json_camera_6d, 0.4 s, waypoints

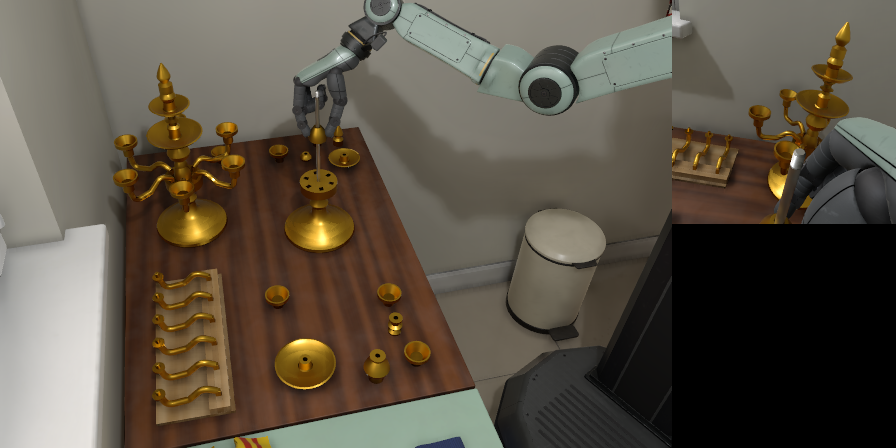R -37 -191 1298, -3 95 32, -100 -4 2, 13, tips 20 33 149, 21 77 150, 8 54 76, -13 52 68. Base. Camera 1009, 0 -74 -68
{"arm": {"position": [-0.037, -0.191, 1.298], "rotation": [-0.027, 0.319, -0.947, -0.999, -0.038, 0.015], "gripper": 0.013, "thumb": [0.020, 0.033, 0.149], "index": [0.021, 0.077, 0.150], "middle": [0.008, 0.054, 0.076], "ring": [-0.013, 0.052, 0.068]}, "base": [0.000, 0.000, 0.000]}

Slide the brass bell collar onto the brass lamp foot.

{"arm": {"position": [-0.038, -0.139, 1.346], "rotation": [-0.028, 0.321, -0.947, -0.999, -0.041, 0.016], "gripper": 0.000, "thumb": [0.023, 0.054, 0.143], "index": [0.024, 0.056, 0.143], "middle": [0.008, 0.053, 0.076], "ring": [-0.013, 0.052, 0.068]}, "base": [0.000, 0.000, 0.000]}
